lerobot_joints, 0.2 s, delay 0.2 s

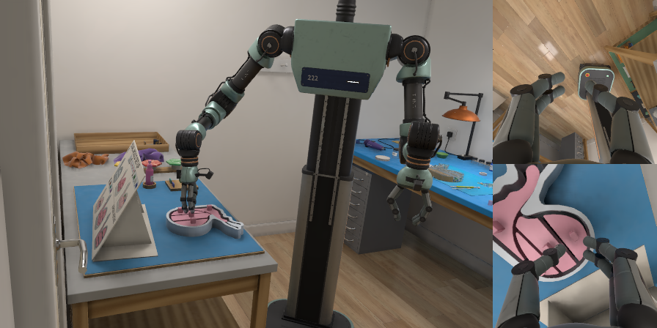R joints -15 37 94 44 -72 -8, 364 -407 99, 11 12 -99, 98 14 13, 26, tips 0 -22 146, 12 20 147, -12 20 147. L joints 8 10 107 11 -115 93, 443 281 235, 0 0 -100, 0 -100 0, 30, tips 0 24 146, 12 -23 147, -12 -23 147. Torso joints 923. Base. Camera 1660 158 691, -92 -27 -29, -30 95 8
{"right_j1.pos": -15.2, "right_j2.pos": 37.3, "right_j3.pos": 94.4, "right_j4.pos": 43.7, "right_j5.pos": -71.8, "right_j6.pos": -7.8, "right_grip.pos": 20, "right_thumb_x.pos": 0.0, "right_thumb_y.pos": -22.5, "right_thumb_z.pos": 145.6, "right_index_x.pos": 11.5, "right_index_y.pos": 20.2, "right_index_z.pos": 146.6, "right_middle_x.pos": -11.5, "right_middle_y.pos": 20.0, "right_middle_z.pos": 146.8, "left_j1.pos": 8.0, "left_j2.pos": 9.8, "left_j3.pos": 107.2, "left_j4.pos": 10.7, "left_j5.pos": -115.0, "left_j6.pos": 93.2, "left_grip.pos": 24, "left_thumb_x.pos": 0.0, "left_thumb_y.pos": 24.3, "left_thumb_z.pos": 145.7, "left_index_x.pos": 11.5, "left_index_y.pos": -22.9, "left_index_z.pos": 146.8, "left_middle_x.pos": -11.5, "left_middle_y.pos": -22.9, "left_middle_z.pos": 146.8, "t1.pos": 923.0, "forward.pos": 0.0, "left.pos": 0.0, "turn_left.pos": 0.0}

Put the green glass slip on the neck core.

{"right_j1.pos": -20.4, "right_j2.pos": 53.8, "right_j3.pos": 99.4, "right_j4.pos": 58.1, "right_j5.pos": -68.2, "right_j6.pos": -3.0, "right_grip.pos": 19, "right_thumb_x.pos": 0.0, "right_thumb_y.pos": -20.7, "right_thumb_z.pos": 145.4, "right_index_x.pos": 11.5, "right_index_y.pos": 19.7, "right_index_z.pos": 146.5, "right_middle_x.pos": -11.5, "right_middle_y.pos": 19.7, "right_middle_z.pos": 146.8, "left_j1.pos": 8.0, "left_j2.pos": 9.8, "left_j3.pos": 107.2, "left_j4.pos": 10.8, "left_j5.pos": -115.0, "left_j6.pos": 93.2, "left_grip.pos": 23, "left_thumb_x.pos": 0.0, "left_thumb_y.pos": 24.9, "left_thumb_z.pos": 146.2, "left_index_x.pos": 11.5, "left_index_y.pos": -22.6, "left_index_z.pos": 147.0, "left_middle_x.pos": -11.5, "left_middle_y.pos": -22.6, "left_middle_z.pos": 147.0, "t1.pos": 923.1, "forward.pos": 0.0, "left.pos": 0.0, "turn_left.pos": 0.0}
